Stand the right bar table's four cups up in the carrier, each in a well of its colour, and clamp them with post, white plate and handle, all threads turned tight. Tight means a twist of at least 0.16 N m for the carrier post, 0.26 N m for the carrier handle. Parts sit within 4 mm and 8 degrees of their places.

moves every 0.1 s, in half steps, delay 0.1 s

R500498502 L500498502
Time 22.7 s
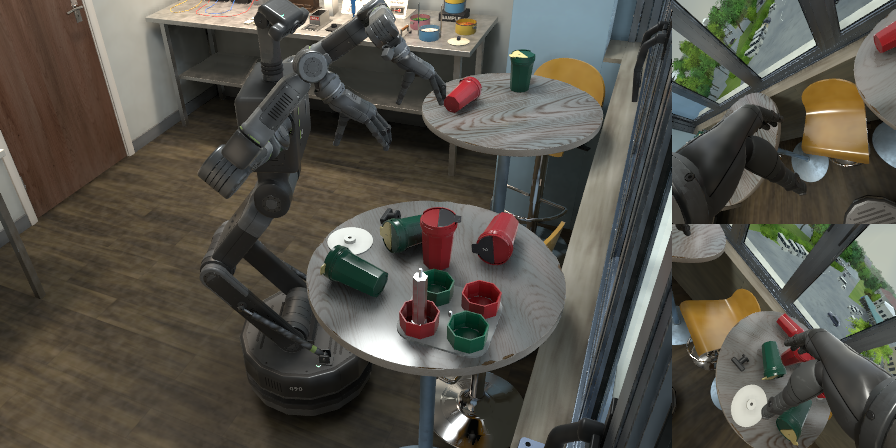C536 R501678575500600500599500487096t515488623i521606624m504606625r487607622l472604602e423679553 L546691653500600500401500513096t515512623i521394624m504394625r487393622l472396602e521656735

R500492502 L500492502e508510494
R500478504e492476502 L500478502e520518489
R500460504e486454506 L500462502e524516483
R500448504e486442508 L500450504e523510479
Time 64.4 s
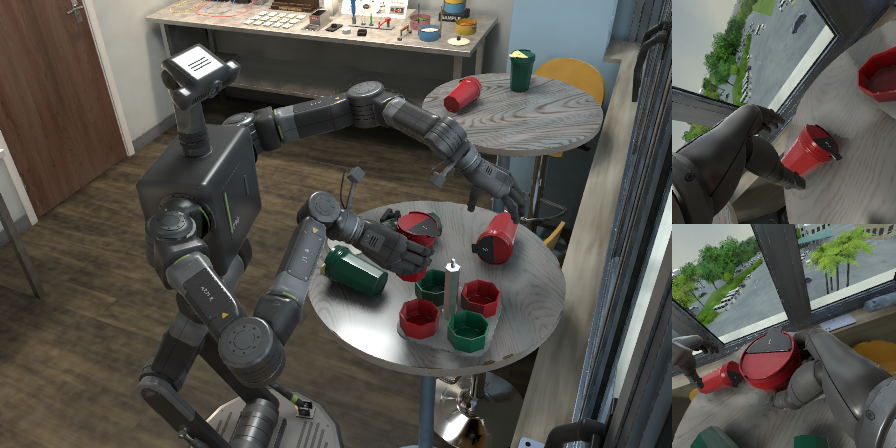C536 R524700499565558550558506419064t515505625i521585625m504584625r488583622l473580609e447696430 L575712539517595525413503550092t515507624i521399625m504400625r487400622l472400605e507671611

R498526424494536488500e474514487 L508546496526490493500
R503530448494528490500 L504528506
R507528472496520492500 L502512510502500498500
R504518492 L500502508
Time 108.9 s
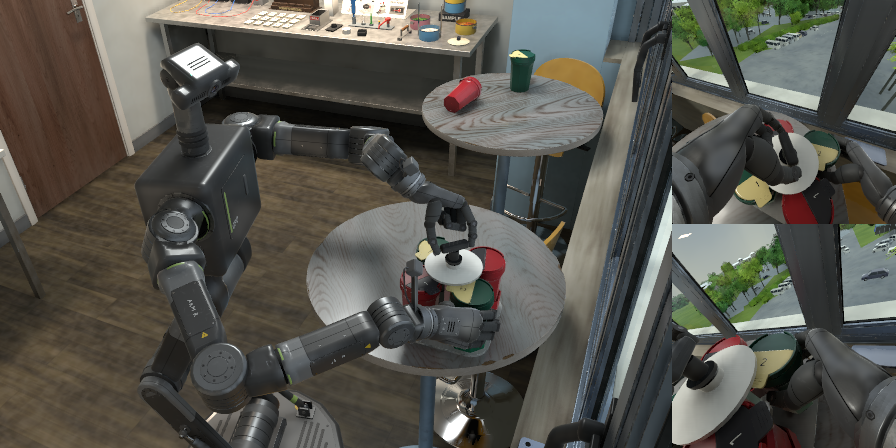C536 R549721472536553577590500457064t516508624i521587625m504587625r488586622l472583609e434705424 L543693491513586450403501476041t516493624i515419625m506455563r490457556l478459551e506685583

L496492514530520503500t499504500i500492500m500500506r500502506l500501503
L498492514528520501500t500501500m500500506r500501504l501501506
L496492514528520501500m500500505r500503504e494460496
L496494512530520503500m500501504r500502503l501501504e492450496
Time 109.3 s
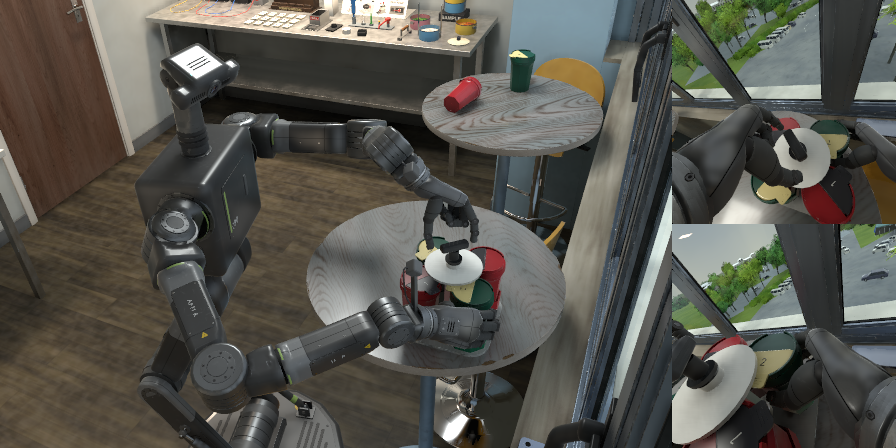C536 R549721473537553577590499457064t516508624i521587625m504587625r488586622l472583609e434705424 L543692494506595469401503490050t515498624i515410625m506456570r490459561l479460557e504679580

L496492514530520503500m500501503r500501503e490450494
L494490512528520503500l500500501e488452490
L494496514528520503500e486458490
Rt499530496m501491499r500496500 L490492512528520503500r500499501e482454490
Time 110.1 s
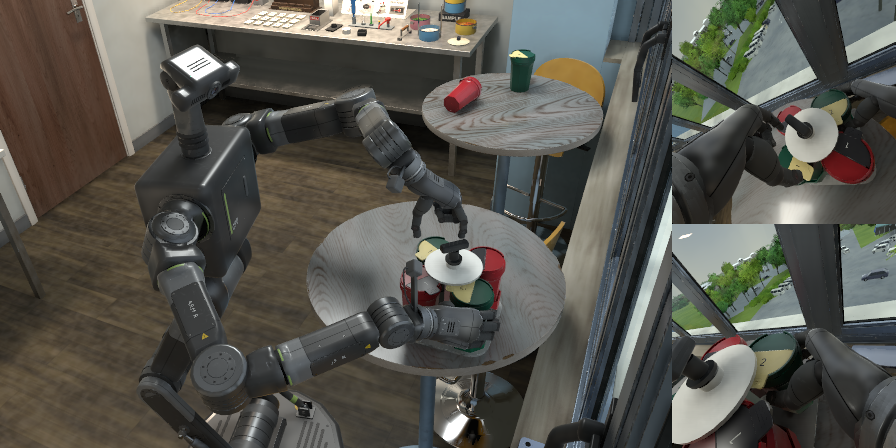C536 R549721473537553577590499457064t516507624i521587625m505587625r488586622l472583609e435705424 L536691499500600500401500512049t515497624i515410625m506457574r490460566l479461560e500660579

L509498468
L509498466
L501498466500502500500i502499500
L491498466
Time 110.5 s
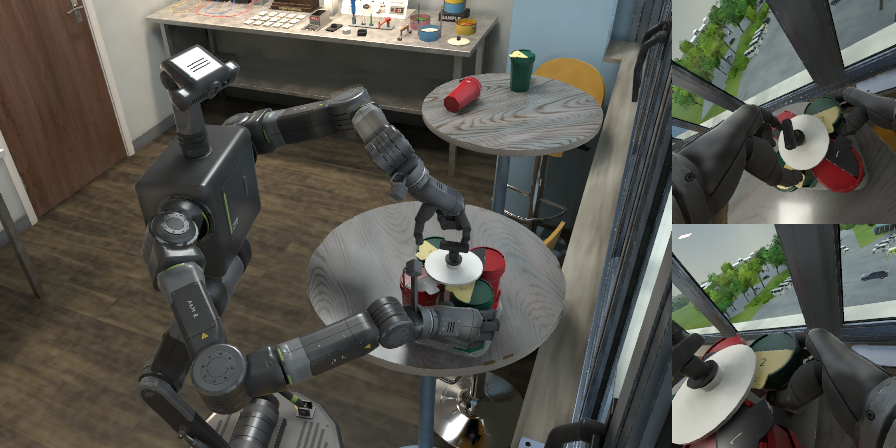C536 R549721473537553577590499457064t516507624i521587625m505587625r488586622l472583609e435705424 L538691492500600500401500512049t515497624i514410625m506457574r490460566l479461560e497658573

L479496471
L469496479
L464498491
L462498503i502504501
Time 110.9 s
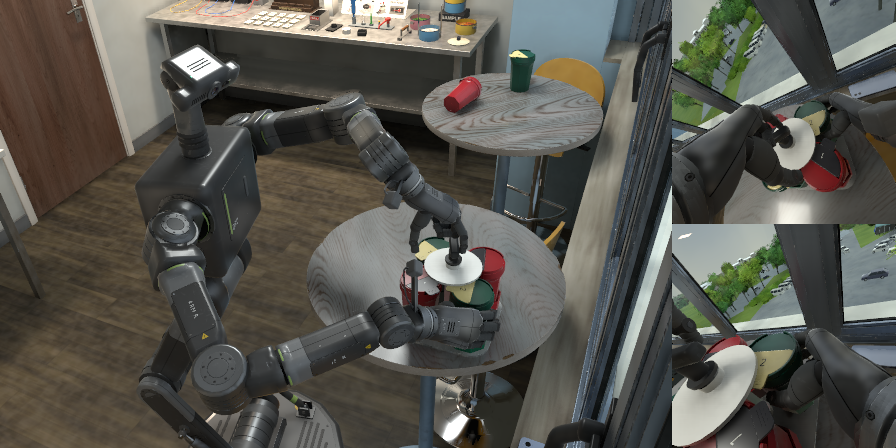C536 R550721472537553577590500457064t516507624i521587625m505587625r488586622l472583609e435705424 L534691487500600500401500512051t515497624i515406625m506457574r490460566l479461560e494658567

L466498515i501505501
L469498525i501506501
L479498533i499507501e511490530
L491498540i499507500e509482536
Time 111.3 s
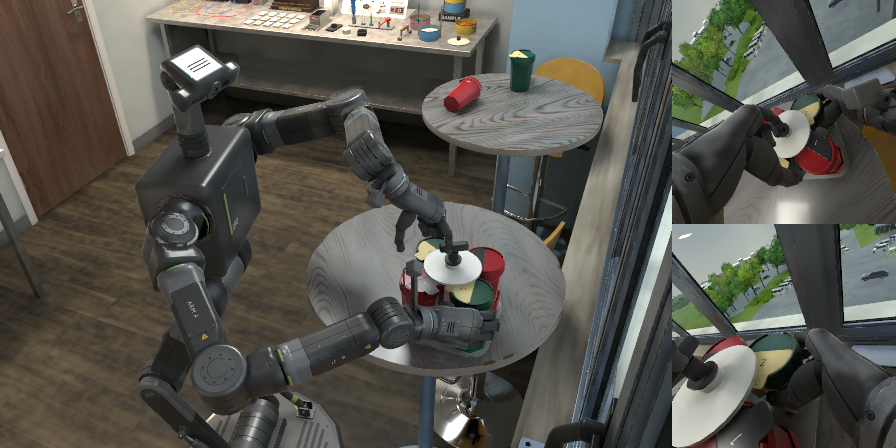C536 R549721472537553577590500457064t516507624i521587625m505587625r488586622l472583609e435705424 L527691489500600500401500513051t515497624i517407625m506457574r490460566l479461560e496657571

Rt498530495i500483499m500491499 L505498540i498505500e505476534
L515498536
L527498529i497499500
L534498519i498497500
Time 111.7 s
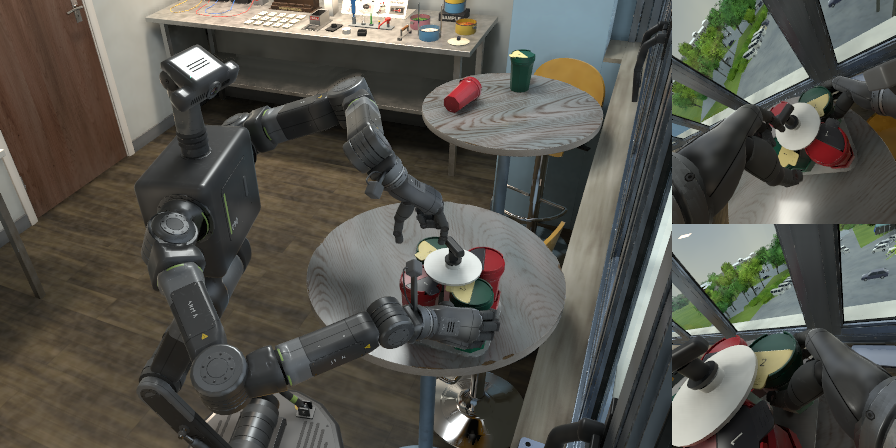C536 R549721472537553577590500457064t515507624i522587625m505587625r488586622l472583609e435705424 L528691496500600500401500513047t515497624i516415626m506457574r490460566l479461560e497654578

L536498507i498495500
L534500495i499494499
L528500483i499493499
L519498474i500493499
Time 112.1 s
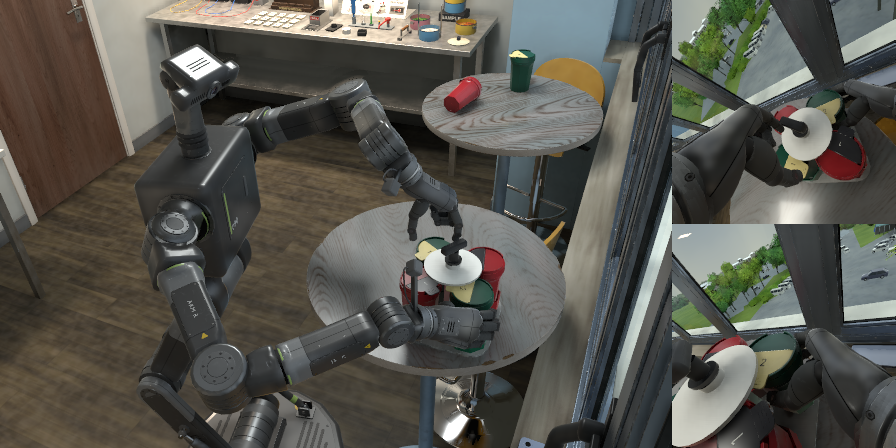C536 R549721473537553577590500457064t515507624i522587625m505587625r488586622l472583609e435705424 L536691496500600500401500513047t515497624i514413626m506457574r490460566l479461560e498655578

L509498468i501494499
L497498466
L485498468i502497500
L475498473
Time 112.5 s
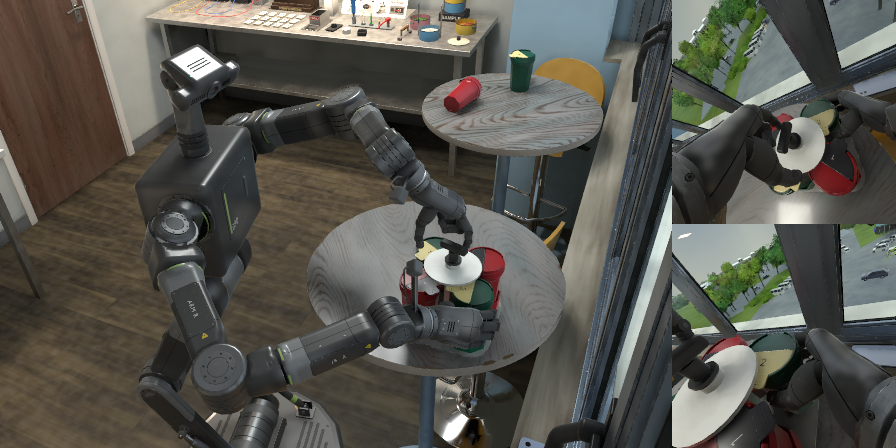C536 R550721473536553577590500457064t515507624i522587625m505587625r488586622l472583609e435705424 L537692490500600500401500512051t515497624i513407624m506457574r490460566l479461560e495657571

L468498485i502501501
L462498495i502503501
L462496509i502505501e502488512
L465496519i501507501e505486522
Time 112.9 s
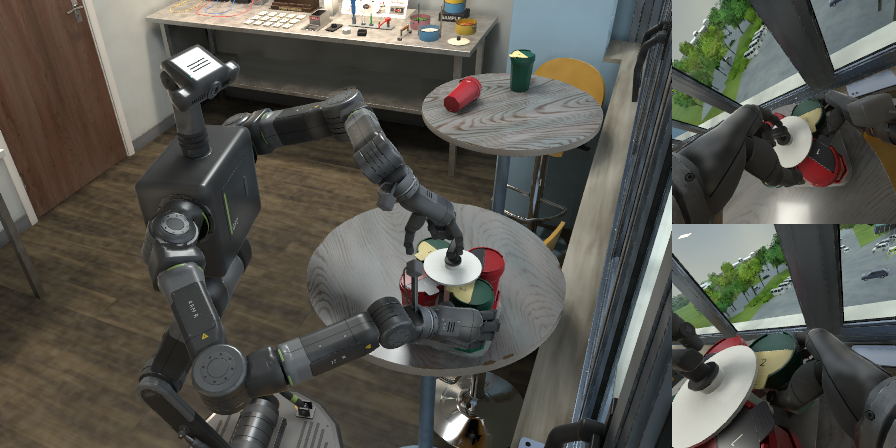C536 R549721472536553577590500457064t515507624i522587625m505586625r488586622l472583609e435705424 L531692486500600500401500513053t515497624i515403625m506457574r490460566l479461560e494656568

L475498529i500508501e509490528
L483500538i499509501
L497498540
L509496540i498505500
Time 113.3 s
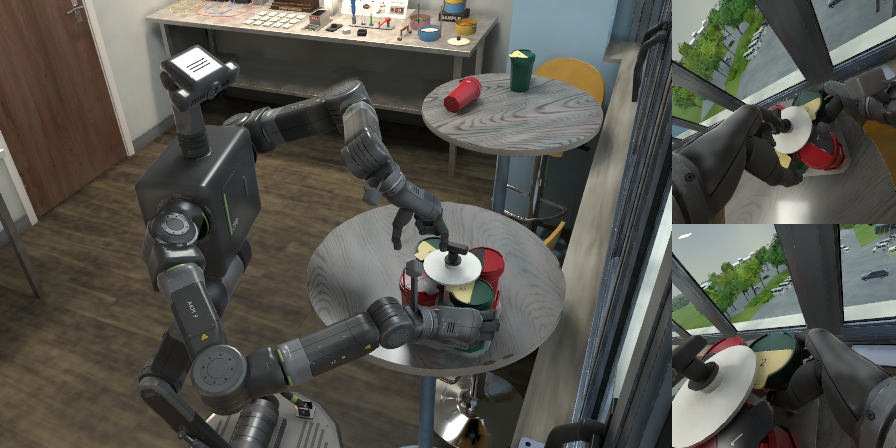C536 R549721472536553577590500457064t515507624i522587625m505587625r488586622l472583609e435705424 L526692492500600500401500513049t515497624i517411626m506457574r490460566l479461560e496654574

L523498535i498501500
L529498527i498498500
L534498513i498496499
L536500501i499495499
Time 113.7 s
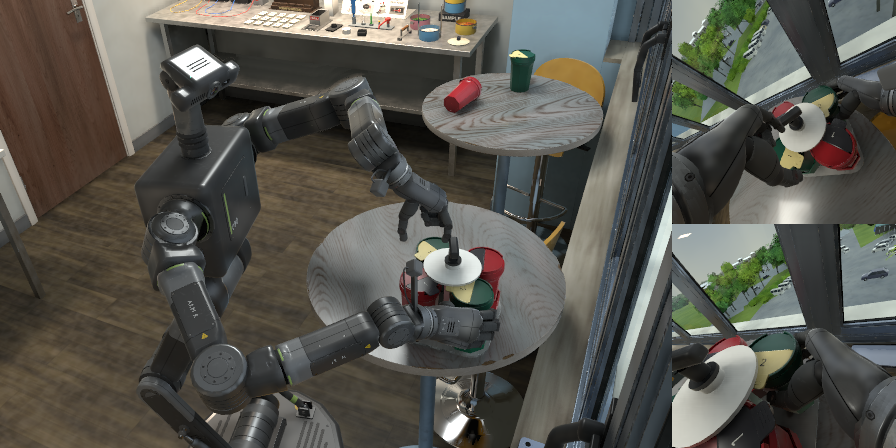C536 R549721473536553577590500457064t515507624i522587625m505587625r488586622l472583609e435705424 L531691497500600500401500513046t515497624i515415626m506457574r490460566l479461560e498654579

L532500489i499493499
L527500479i500492499
L515498470i500493500
L505498470i501494500
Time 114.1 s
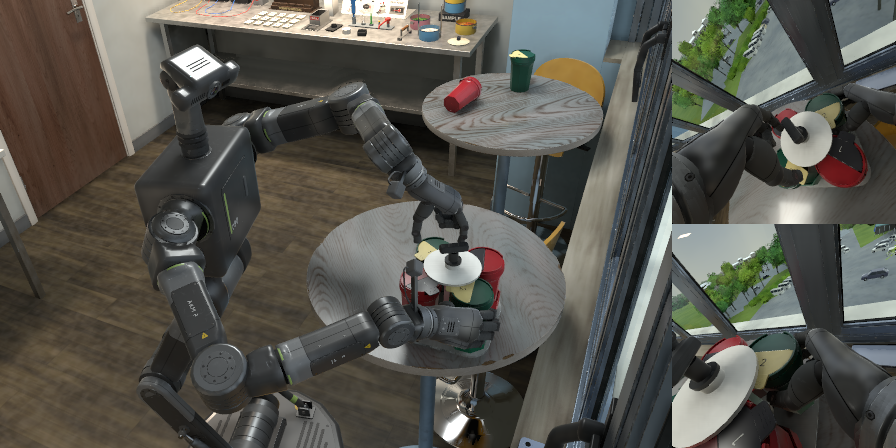C536 R549721473536553577590500457064t515507624i522587625m505587625r488586622l472583609e435705424 L537692494500600500401500513049t515497624i514411625m506457574r490460566l479461560e497656576

Rt500530496i499483499m499491499r501496500 L501498480
hold
hold
Li502501500
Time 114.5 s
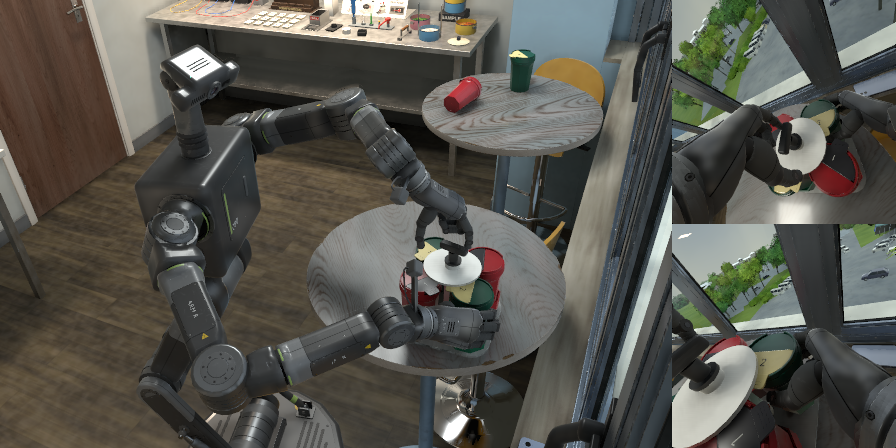C536 R549721473536553577590500457064t515507624i522587625m504586625r488586622l472583609e435705424 L538692491500600500401500512051t515497624i514406625m506457574r490460566l479461560e495657571

hold
L492498494i502502500
L484498482
L475498477i501503501
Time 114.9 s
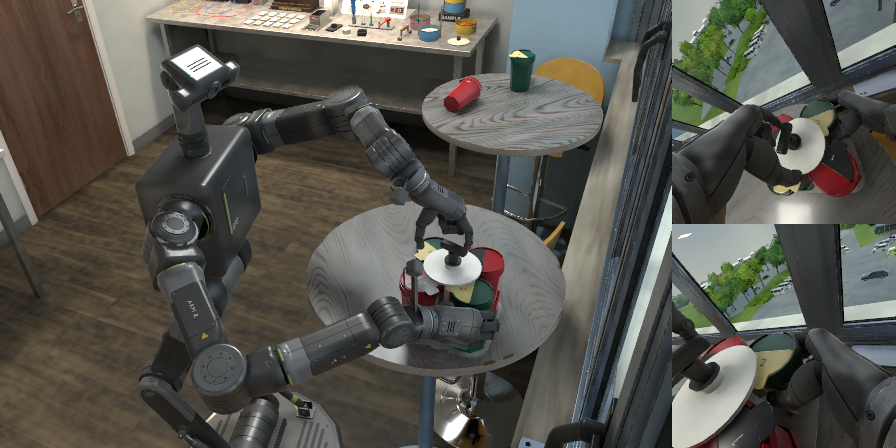C536 R549721473537553577590500457064t515507624i522587625m504586625r488586622l472583609e435705424 L537692490500600500401500512051t515497624i515406625m506457574r490460566l479461560e495657570

L466498483e488492486
L462496495i501505501e494488498
L464496507
L467498519i500507501
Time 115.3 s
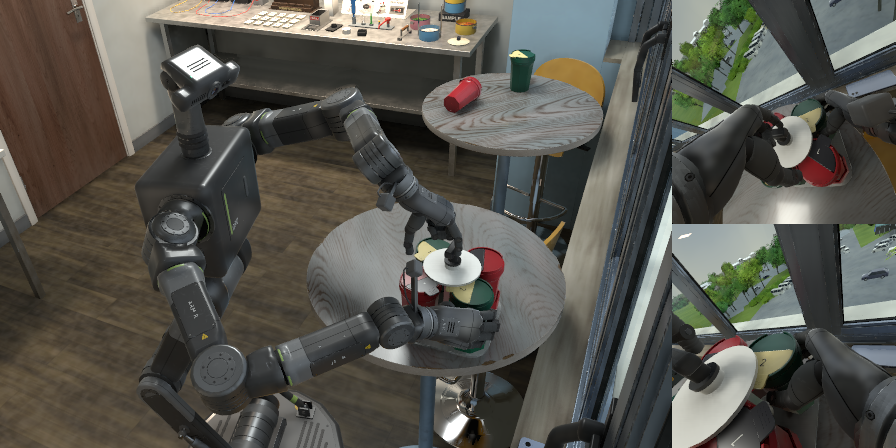C536 R549721472536553577590500457064t515507624i522587625m504586625r488586622l472583609e434705424 L531692486500600500401500513051t515497624i516405625m506457574r490460566l479461560e493656568

L473498529
L483498536i499508500
L497498540
L509498540i498503500
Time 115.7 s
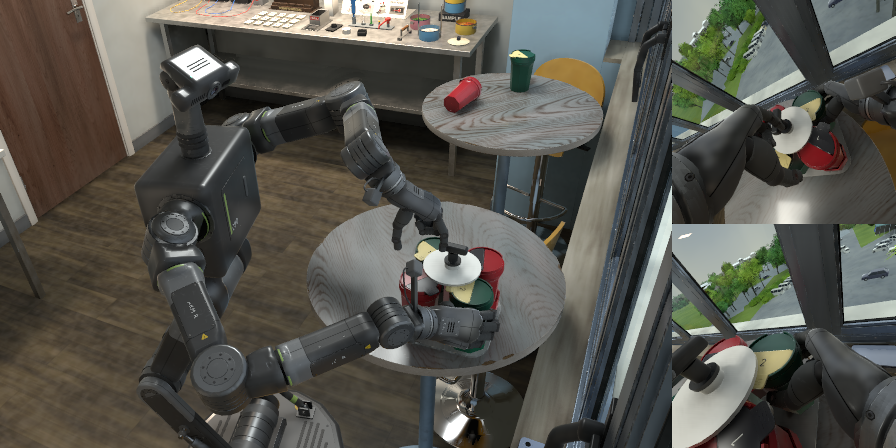C536 R549721472537553577590500457064t515507624i522587625m504586625r488586622l472583609e435705424 L526692491500600500401500513048t515497624i517413626m506457574r490460566l479461560e496654574

L519498535i498500500
L527498525i498497500
L534500515i499495500
L536500503i499494499
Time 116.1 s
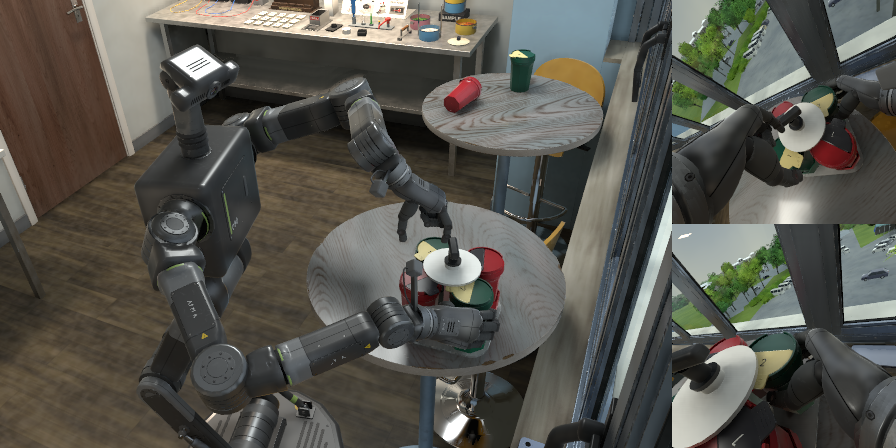C536 R549721473537553577590500457064t515507624i522587625m504586625r488586622l472583609e435705424 L531692497500600500401500513046t515497624i515415626m506457574r490460566l479461560e498655579

L532498491i499493499
L524498485i499493499
L514498484i500494500
L516498496i501493500
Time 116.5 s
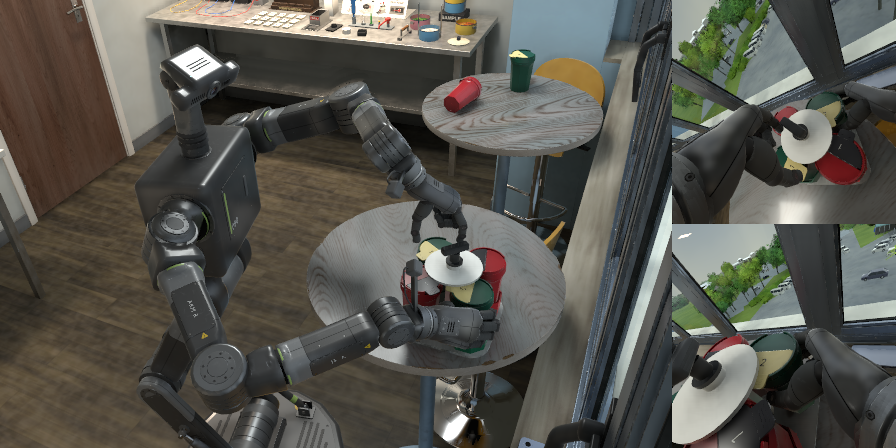C536 R550721472537553577590500457064t515507624i522587625m504586625r488586622l472583609e435705424 L537692496500600500401500512048t515497624i513412625m506457574r490460566l479461560e498656577

L524498511i502493500e502500502
L526498519i503493499e504498512
hold
L502498506i501500500
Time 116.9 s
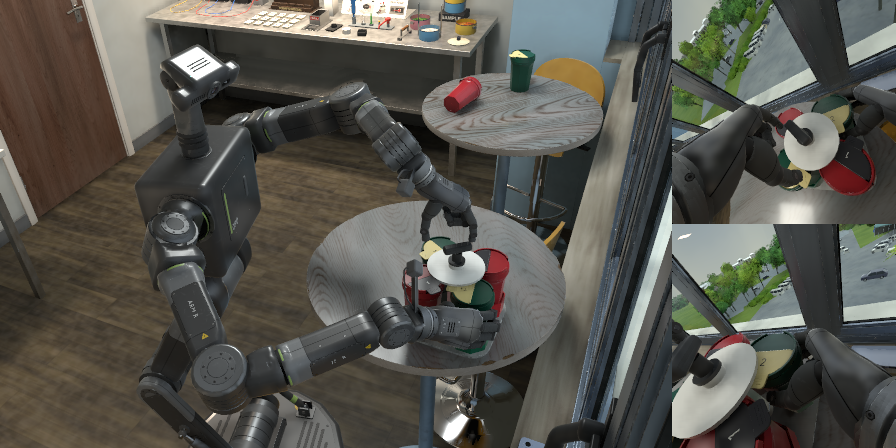C536 R550721472537553576590499457064t515507624i522587625m504587625r488586622l472583609e435705424 L542692497500600500401500513051t515497624i515406625m506457574r490460566l479461560e498656577

Li500503501
Li500504501
L498498502500498500500
L502500494500488500500
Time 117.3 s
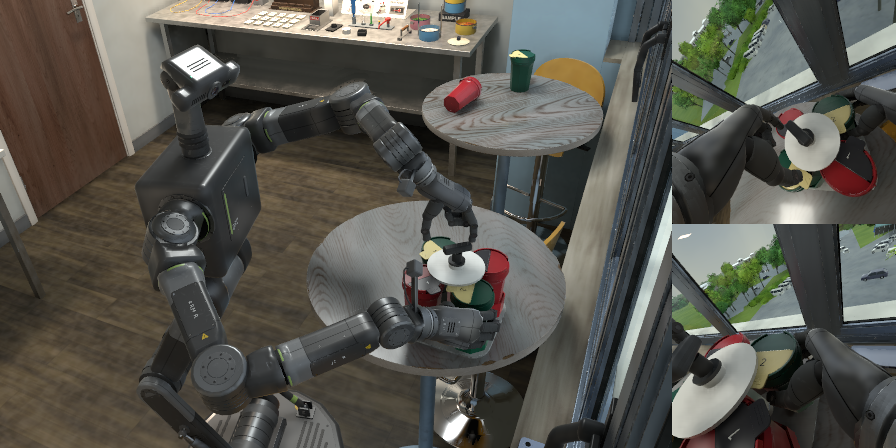C536 R550721472537553577590499457064t515508624i522587625m504587625r488586622l472583609e434705424 L542692497500600500401500513050t515497624i515408626m506457574r490460566l479461560e498656577

L504500486498476500500t500497500
L507502478498470500500t500495500i500503500
L509502478500470500500
Ri499483499m501491500r499496499 L507502480500470500500t500495500i500503500
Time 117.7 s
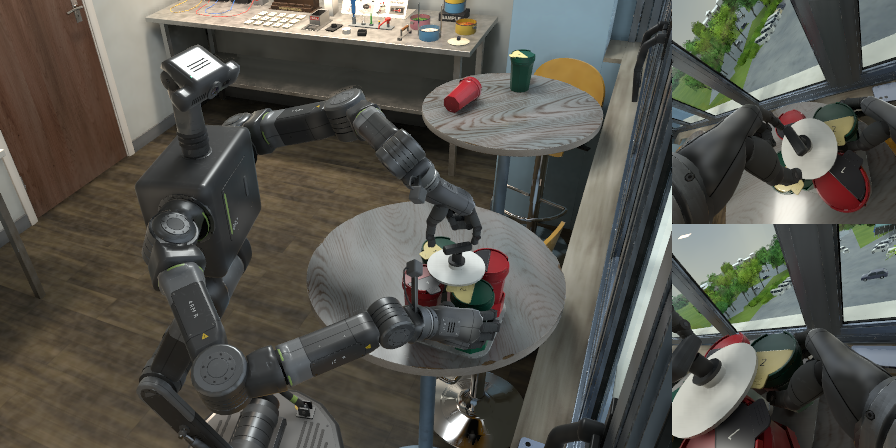C536 R550721472537553577590499457064t515508624i522587625m504587625r488586622l472583609e434705424 L543692493499600500400499496045t515494624i516411626m506457574r490460566l479461560e495657569

L506502482500470498500t500496500i500503500
L502500490500482498500t500496500i500503500
Lt500496500i499503500
Lt500496500i499504500
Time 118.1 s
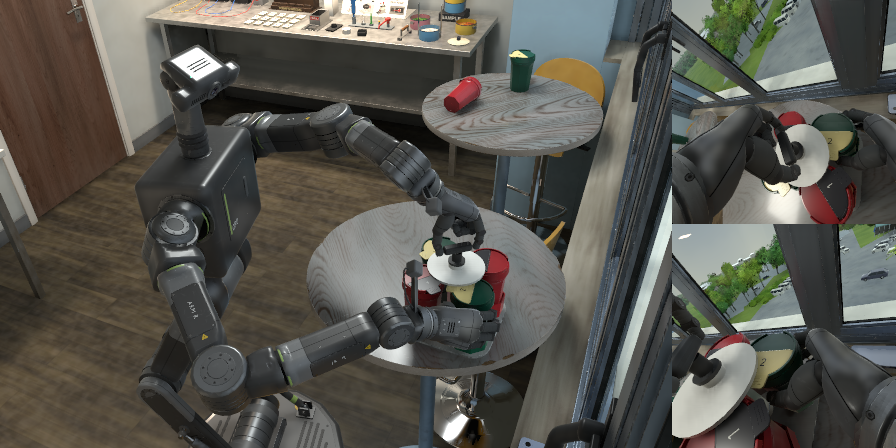C536 R550721472537553577590500457064t515508624i521587625m505587626r488586621l472583609e435705424 L544693489500600500402500480039t515489624i516414626m506457574r490460566l479461560e487659556

L500498506500500500500
Lt500502500i500504500
Lt500501500i501499500
Lt500490499i501509499m500500499r500500499l500500499
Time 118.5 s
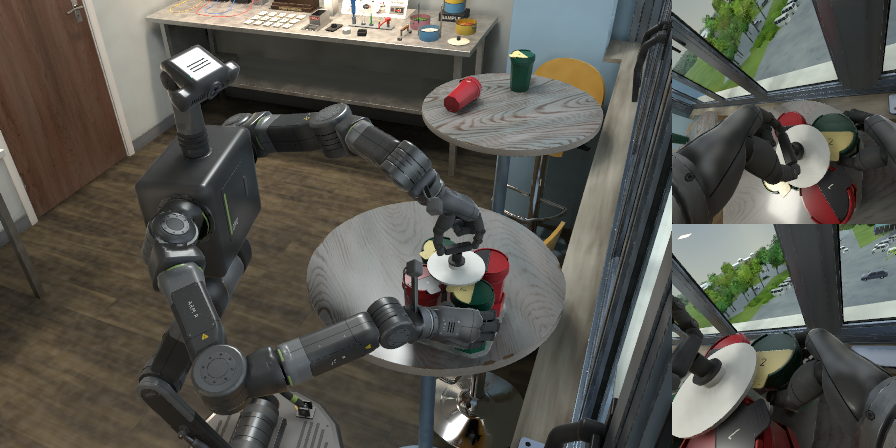C536 R550721472537553577590500457064t515508624i521587625m505587626r488586621l472583609e435705424 L545693489500600500402500480037t515489624i515417626m506457574r490460566l479461560e487660556

Lt501478497i502520497m500500497r500500497l500500497
Lt502470494i503528494l501500497
L498498504500508500500t502472494m500500497r500500497
L498498504500524500500t502470493i503529493m500500497r500500497l501499498
L498498506500536500500m500500497l500500498
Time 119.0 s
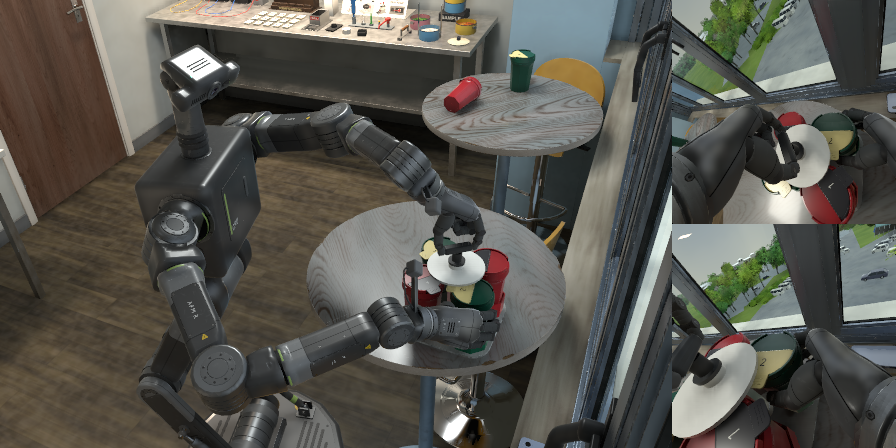C536 R550721472537553577590499457064t515508624i521587625m505587626r488586621l472583609e435705424 L545693489500600500401500484033t515486624i516419625m506457570r491460562l479461556e488659557

L498498504498540500500m500500497r500500497l500500498
L498498504498540500500m500500497l500500498e525496541
L498498504500540500500m500500497r499499497l500499498
L498498504500540500500
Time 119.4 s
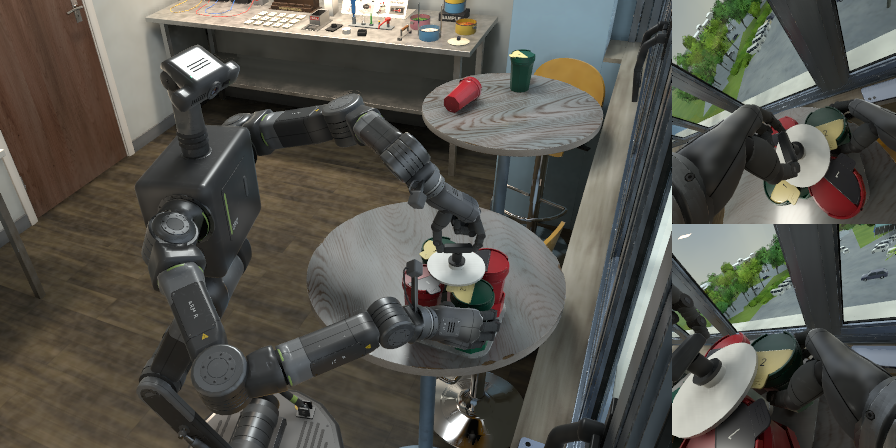C536 R550721472537553577590499457064t515508624i521587625m505587626r488586621l472583609e435705424 L544693490500600500401500512033t516486624i516419625m506457566r491460559l479460554e494659567

L498498502498540500500m500499497l500499498
L498498502498542500500
L498498504500540500500t500470493r500499499l500499499
L500498502500540500500
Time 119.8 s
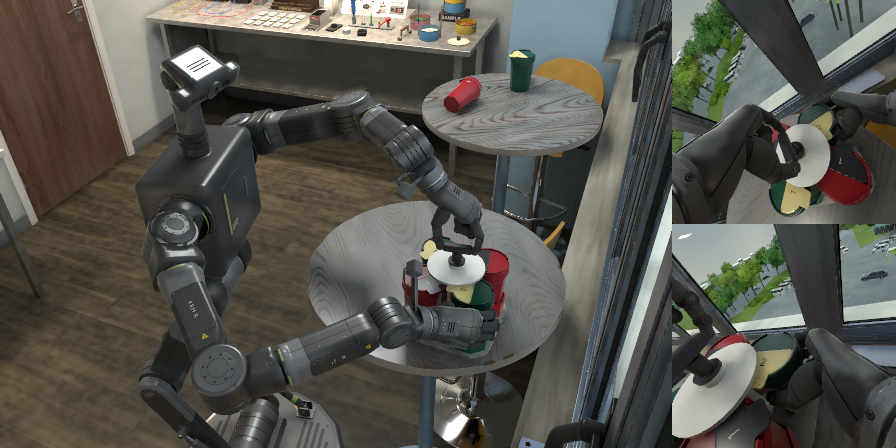C536 R550721472537553576590499457064t515508624i521587625m505587626r488586621l472583609e435705424 L544693490500600500408500540033t517486624i515419625m506456563r490459557l478459552e498660574

L500498502500542500500
L498498502498542500500i503529494m500499500r500499499e509506520
L498498502498540500500
Rt499530496m500491499r501495500 L498498502498534500500e504498510
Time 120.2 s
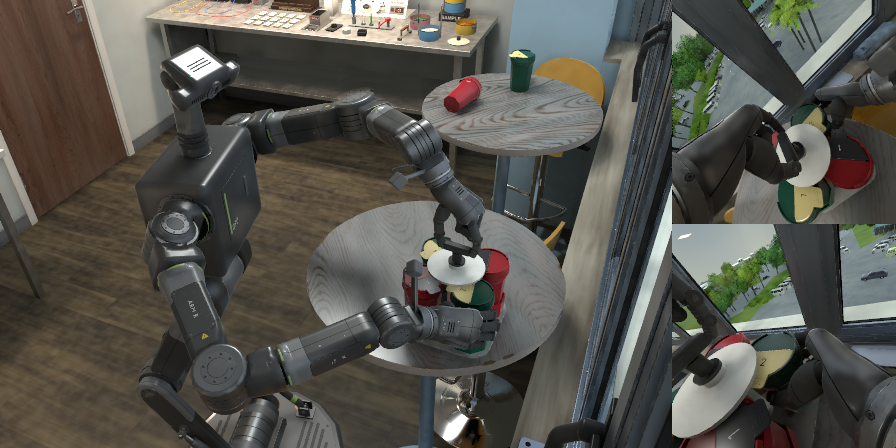C536 R550721472537553576590499457064t515508624i521587625m505587626r488586621l472583609e435705424 L545693490500600500423500564034t519486624i514420625m506455563r490458556l478458551e501662578

L498498502498526500500t496470493r500499500
L498496502500518498500
L498498502500516500500
L498498502500516500500t494470493
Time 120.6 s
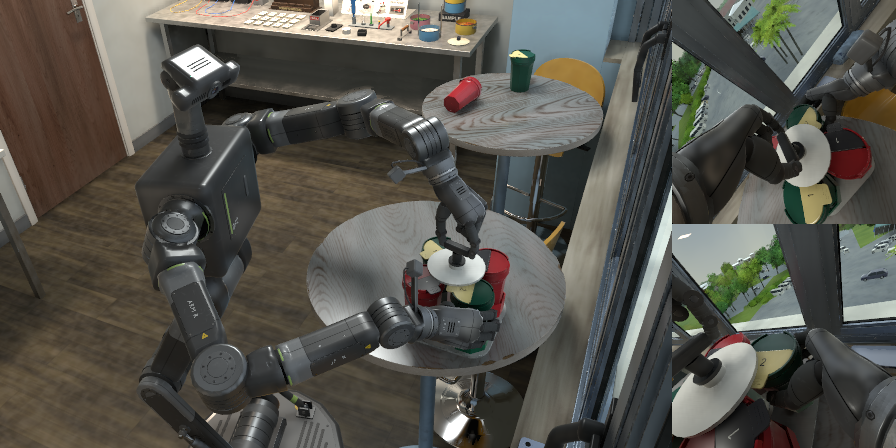C536 R550721472537553576590500457064t515508624i521587625m504587626r488586621l472583609e434705424 L545693490500600501435500576034t519486624i513420625m506455563r490457556l478458551e501662580

L498498502498516500500
L498498502498514500500
L498498502500514500500t493470493e498500498
L496498502500516500500
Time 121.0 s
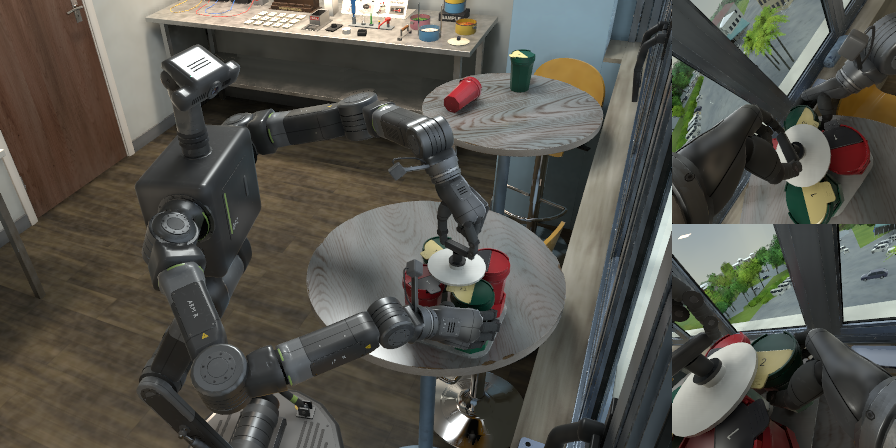C536 R550721472537553576590500457064t515508624i521587625m504587626r488586621l472583609e434705424 L545693490499600500442500582034t519486624i513420625m506455563r490457556l478458551e502664580

L496498502498516500500t492470493i506530494e500496498
L498498502498516500500
L498498502500516500500
R498498502500500500500 L498498504500500500500t491470492
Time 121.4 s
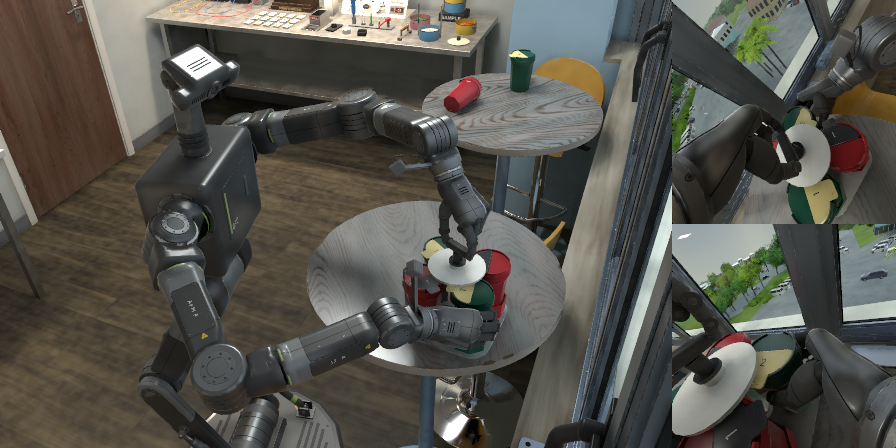C536 R550721472537553576590500457064t515508624i521587625m504587626r488586621l472583609e434705424 L545693490500600500450500587034t518486624i515420625m506455563r490457556l478458551e502663580

hold
R498498504
hold
hold
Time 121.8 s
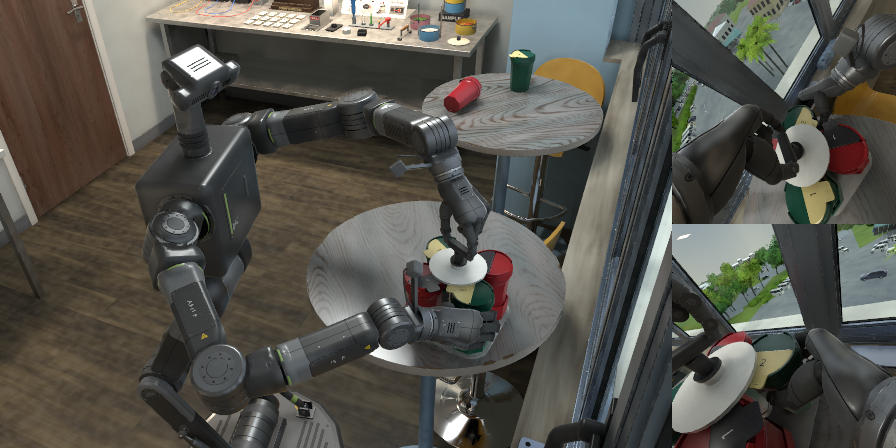C536 R549721472537553576590500457064t515507624i521587625m504586626r488586621l472583609e434705424 L545693490500600500448500585034t514486624i515419626m506455563r490457556l478458551e502663581

Lt496471493
hold
Lt497472494i503529494
R498500506500508500500 Lt498486498i502514498
R498500506500522500500t499529496i500484499r500496500 Lt500501500i501500500
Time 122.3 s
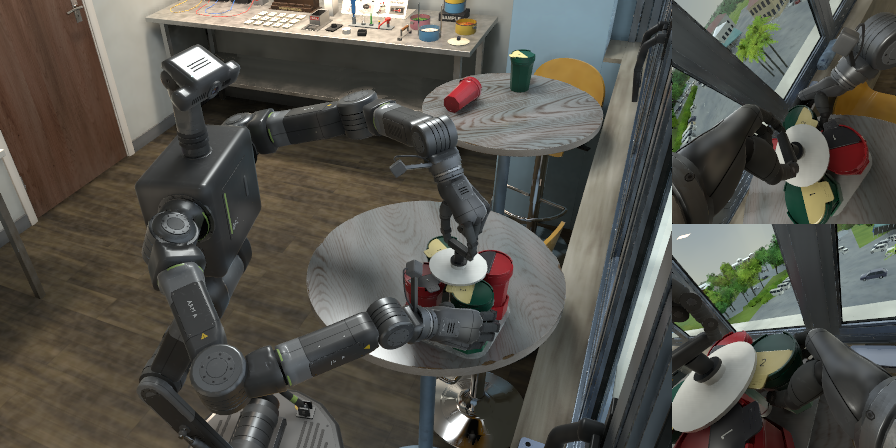C536 R549720472537553576590500457064t515507624i521587625m504586626r488586621l472583609e434705424 L545693490500600500448500585034t514486624i515419626m506455563r490457556l478458551e502663581

R498498506500524500500t499514499i500492500m500496500r500498500 Li500499500
Rt501500500i499500500m500500501r500501500 Lt500501500i501499500
Rt500499500i500501500m500501500l500501500 L498498502t500502500i500499500
Rt500499500i500502500m500502500r500502500l500502500 Lt500503500i500498500
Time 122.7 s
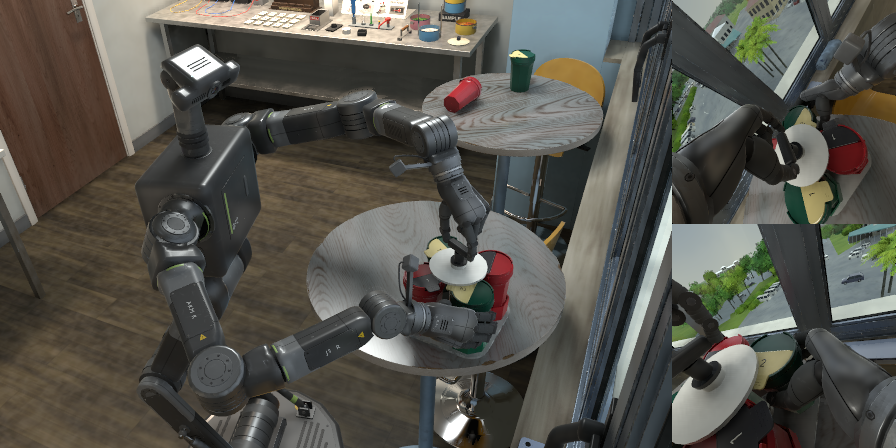C536 R550721472546553571584500446066t515506624i521587625m504587626r488586621l472583609e433706424 L545693490500600500449500586037t514488624i515416625m506455563r490457556l478458551e502663581

Rt500499500i500502500m500502499r500503500l500503500 Lt500510500i500492500m500501504r500502504l500501503
Rt500498500i500503500m500503500r500504500l500503500 Lm500502507r500501503
Rt500492500i500507500m500507500r500508500l501508499 Lt501506500i500496500m500502508r500503504l501503504
Rt500494500i500505500m500506500l501508498 Lm500500506r500501505l501502503
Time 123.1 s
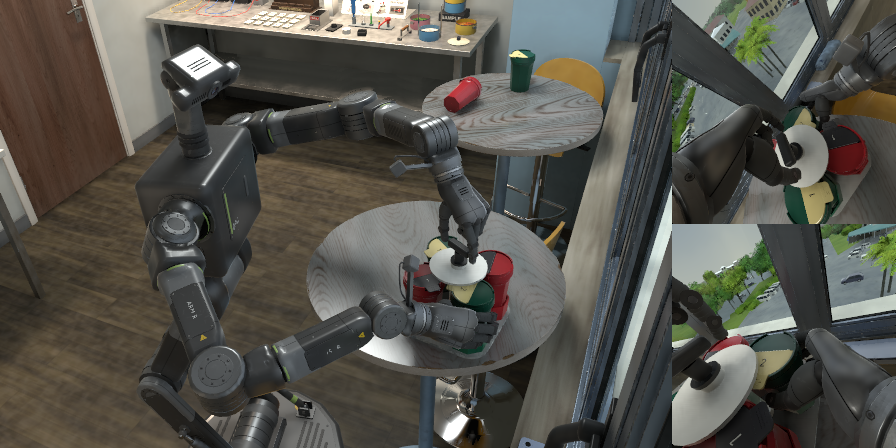C536 R550721472546553571584500446071t516504624i521590625m504589626r488589621l472587609e433706424 L545693490499600500449500586048t514496624i515409626m506456567r490459559l478459554e502663580

Lm500500504l500500502
Rl500503499 Lr500499503l500500502
Lr500500502
Lr500500502l501500502
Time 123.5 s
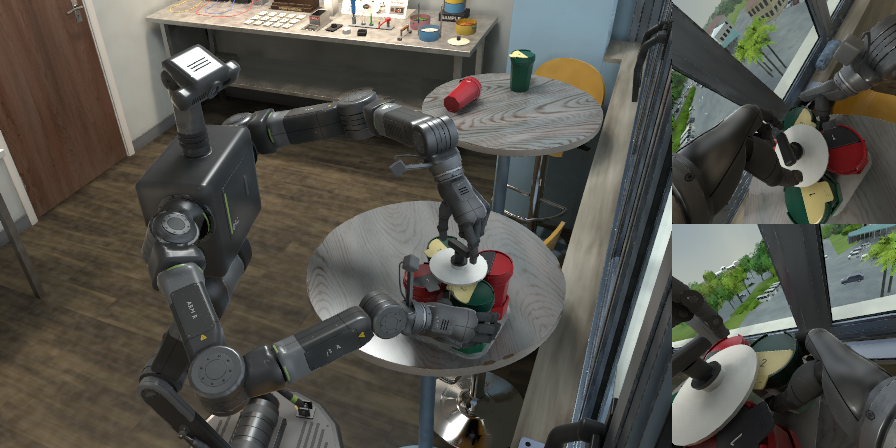C536 R550721472546553571584500446082t515498624i521595625m504595626r488596621l474592608e433706424 L545693490499600500449500586050t515498624i515409626m506457573r490459564l478461557e502663580

Rl499502499
Ll500500502
Ll500500501
Rt500501500
R494494498 L498492504
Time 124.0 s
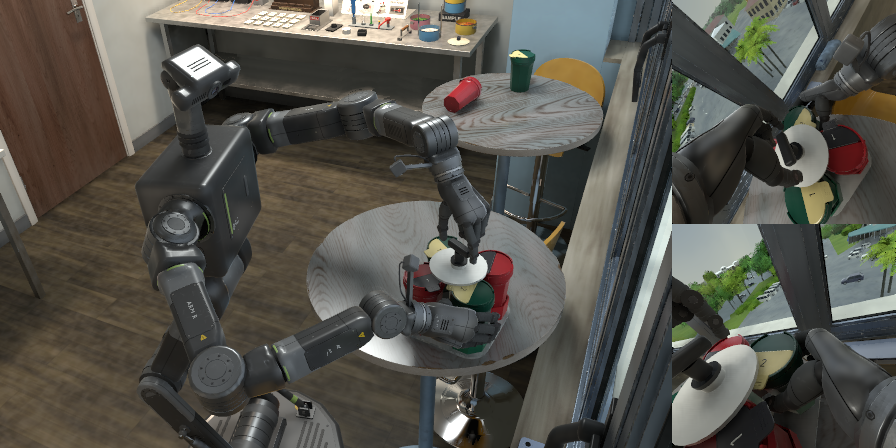C536 R550721472546553571584500446082t515498624i521595625m504595626r488596621l473594607e433706424 L545693490499600500449500586050t515498624i515409626m506457574r490459566l479461560e502663580

R490488492 L498482504
R483478476 L492460508
R473468455 L486438518t500499500
R462458431500496500500t499495500i500505500m500505500r500505500l499507497 L471424539t500496500i500502500
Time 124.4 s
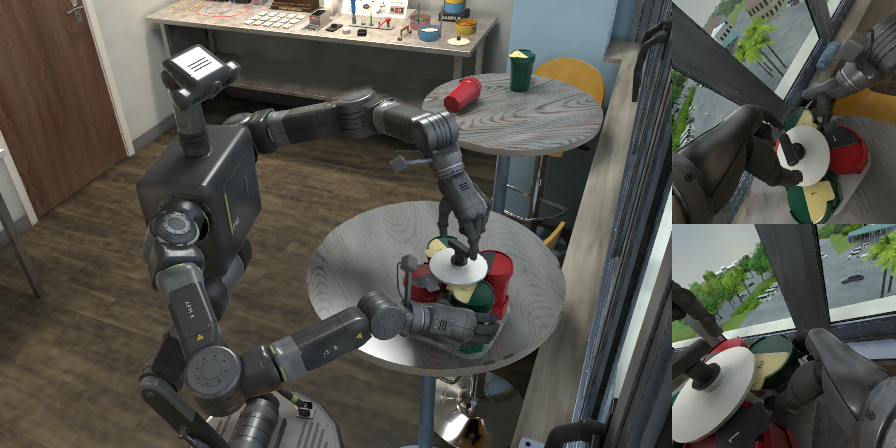C536 R548719469546553571584500446081t516499624i521595625m504595626r488596621l473594607e431704423 L545690490499600500449500586050t515498624i515409626m506457574r490459566l479461560e501661580

R454448413500490500500 L452422565t500491500i500508500m500500499r500500498l500500498
R454446417500486500500t500496500 L448432575t500501500i500501500m500500501r500501500l501500500e502460578
R456446435500484500500 L452446571t500503500i500498500r500500501l500500501e498466570
R463460459500486500500 L465462553l500500501
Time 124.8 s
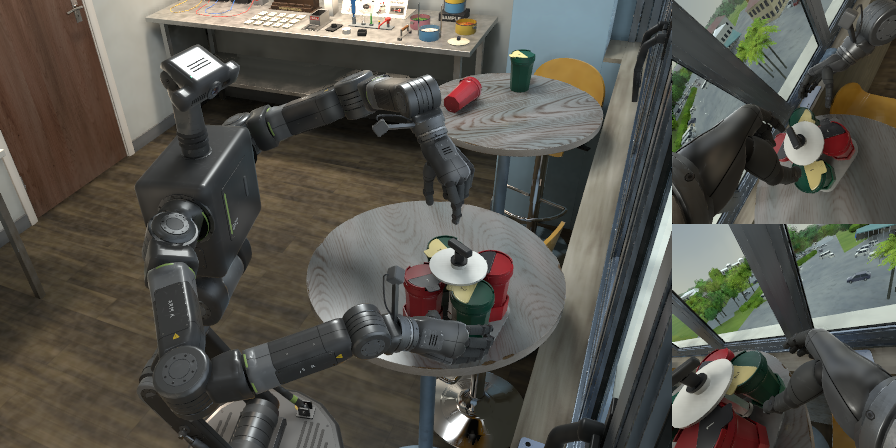C536 R540709452542553574587500450091t515494624i521600625m504600626r488600621l472600605e421698418 L537675500500600500449500586042t515492624i515414626m506457573r490460565l479461559e501653592

R477476473498490500500 L477476533
R488488484 L488486518
L494492508
hold
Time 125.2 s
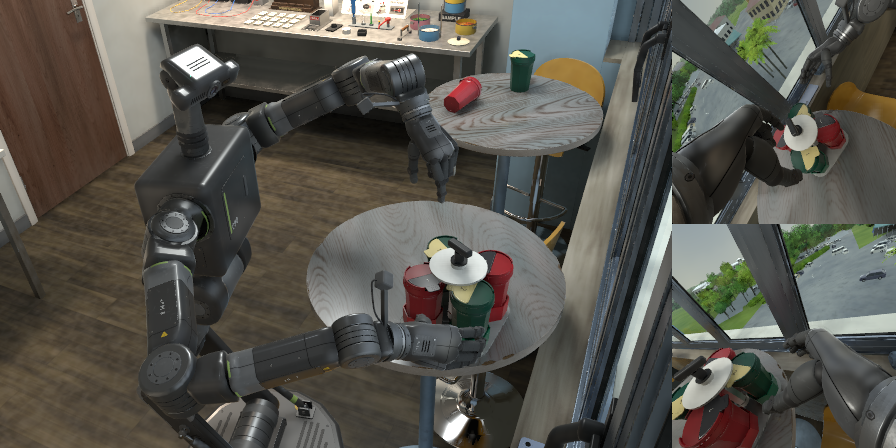C536 R534704445537553576590500457092t515493624i521600625m504600626r488601621l472601604e418697417 L531669508500600500449500586048t515496624i515410626m506457575r490460566l479461560e501650600

hold
R496496504500500498500
hold
hold
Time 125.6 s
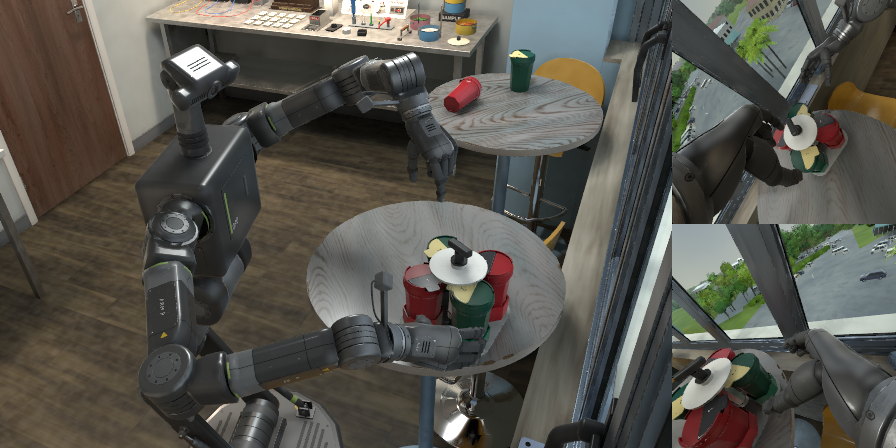C536 R534703445537553576590499457092t515493624i521600625m504600626r488601621l472601604e417697417 L531669508499600500449500586048t515496624i515410626m506457575r490460566l479461560e500650600

hold
R500498504
R500498504
R498498502
R498498502
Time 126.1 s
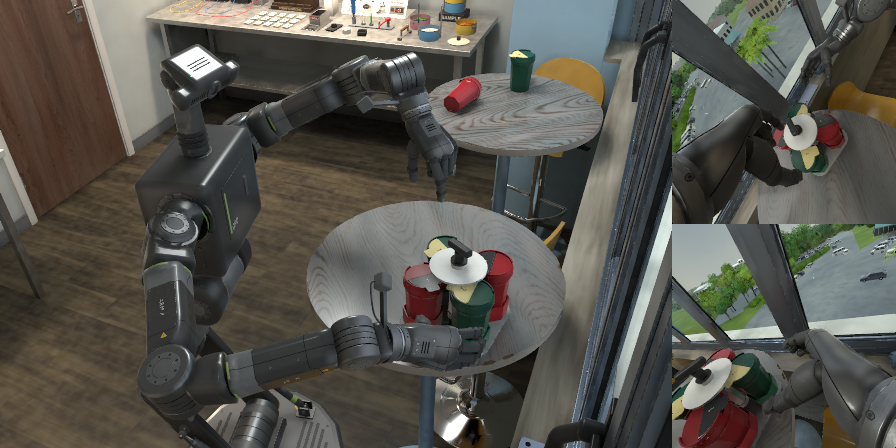C536 R534704445537553576590499457092t515493624i521600625m504600626r488601621l472601604e417697417 L531669508499600500449500586048t515496624i515410626m506457575r490460566l479461560e500650600

hold
hold
hold
hold
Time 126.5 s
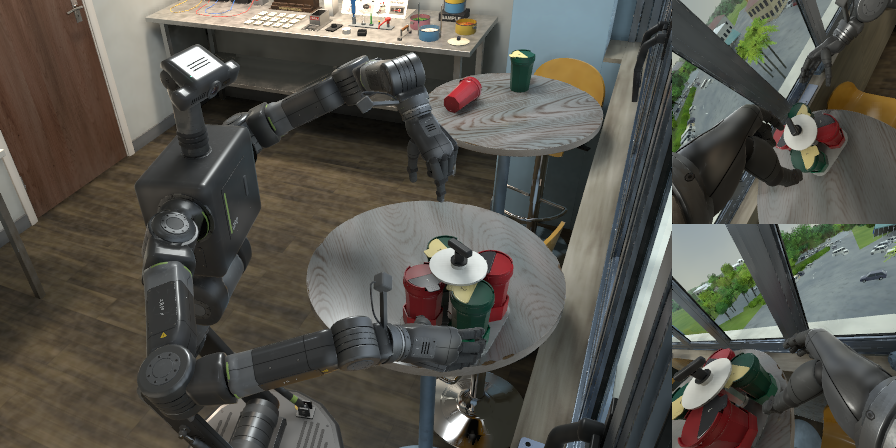C536 R534704445537553576590499457092t515493624i521600625m504600626r488601621l472601604e417697417 L531669508499600500449500586048t515496624i515410626m506457575r490460566l479461560e500650600

hold
hold
hold
hold
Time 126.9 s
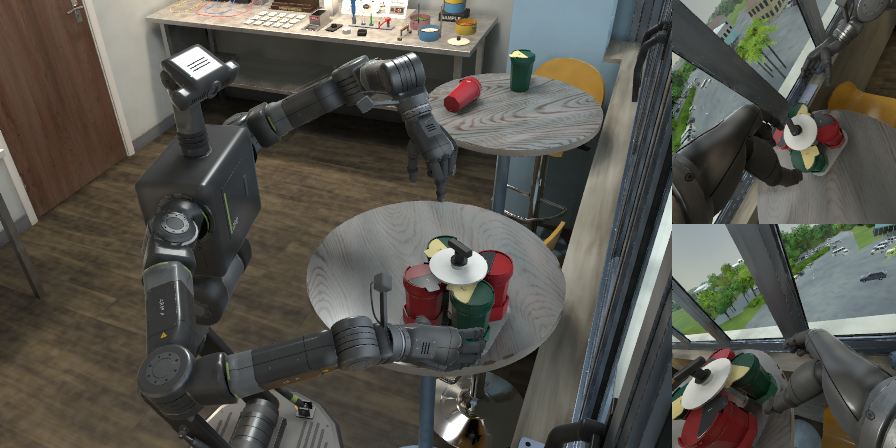C536 R534704445537553576590499457092t515493624i521600625m504600626r488601621l472601604e417697417 L531669508499600500449500586048t515496624i515410626m506457575r490460566l479461560e500650600

done
